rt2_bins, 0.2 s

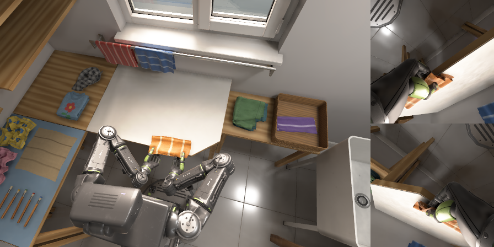R 360 -97 821, 100 0 1, 1 1 -100, 0, tips 13 35 125, 18 49 125, 2 48 126, -12 47 122, -27 49 109. L 353 88 826, 100 -1 -2, 2 -1 100, 0, tips 17 -44 121, 21 -59 125, 5 -56 124, -13 -54 122, -27 -56 109. Base. Camera 142 -238 1887, 36 16 -92, 25 -97 -7

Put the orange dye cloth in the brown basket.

0 128 128 128 128 128 128 255 128 128 128 128 128 128 128 128 128 128 128 128 128 128 128 128 128 128 128 128 128 254 128 127 128 128 128 128 128 128 128 128 128 128 128 128 128 128 128 128
